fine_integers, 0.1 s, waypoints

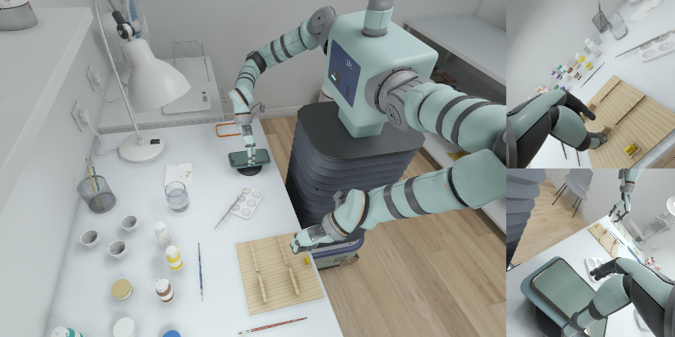R 387 5 70, 0 1 -100, 0 100 1, 81, tips 13 -10 103, 17 87 105, 3 87 105. L 329 409 101, 0 0 -100, -100 -1 0, 15, tips 13 -20 104, 13 -58 106, 5 -36 62. Base. Camera 546 694 756, -17 -66 -73, -98 21 4
38714,541,6957,49,31368,212,8060,1298,-988,10344,1748,8685,10501,343,8692,10485,32900,40942,10086,-22347,22075,-32,1471,1278,-1995,10447,1289,-5809,10561,540,-3642,6246,0,0,0

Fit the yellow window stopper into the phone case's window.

38727,541,9456,44,31364,251,7928,1284,-711,10433,1749,8616,10490,344,8668,10488,32955,40989,10043,-22347,22074,-28,1513,1293,-1959,10468,1274,-5816,10561,537,-3650,6282,41,-23,3
